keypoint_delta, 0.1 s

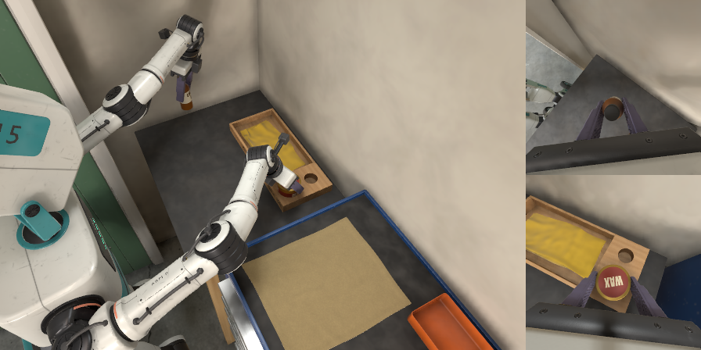R 72 952 721, 34 87 35, 71 0 -70, 75. L -282 822 1006, -26 96 7, 30 1 95, 41. Camera 1014, -1 79 62, 100 1 0

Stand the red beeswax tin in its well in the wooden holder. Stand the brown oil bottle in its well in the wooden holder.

R500504500507499493493499507 L500499500497501490503501509
